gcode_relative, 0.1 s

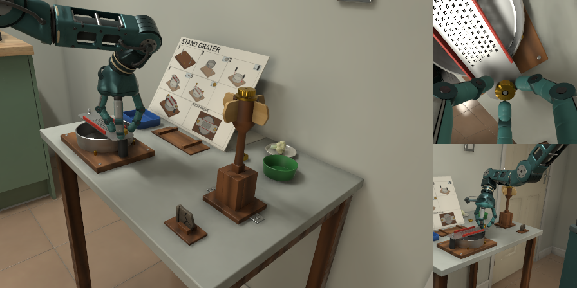R 483 143 93, 0 0 -100, 80 -60 0, 35, tips 0 -26 152, 22 13 152, -23 13 153. Base. Camera 455 -629 411, 31 85 -42, 95 -31 7

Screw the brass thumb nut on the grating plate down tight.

G91 G1 X0.0 Y0.0 Z0.0 A0.0 B0.0 C0.0 S26.1
